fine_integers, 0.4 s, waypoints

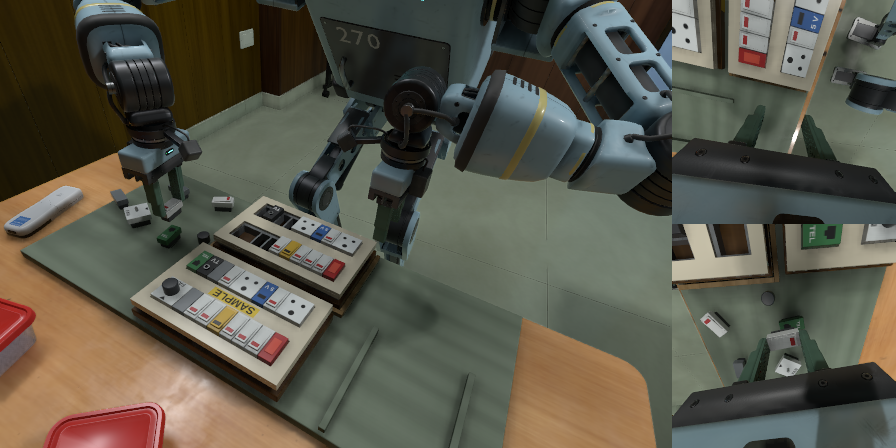R 508 -217 105, 0 0 -100, 99 16 0, 42. L 388 153 144, 0 0 -100, -100 0 0, 52. Base. Camera 869 272 519, -72 -31 -62, -47 88 9
50773,-21687,10503,20388,23842,11,4177,38837,15323,14393,22163,-22227,-61,5177,0,0,0

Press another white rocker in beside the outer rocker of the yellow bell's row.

46626,-7998,10480,21946,22555,14,3077,38836,15321,14423,22162,-22227,-46,5177,-3,-1,0
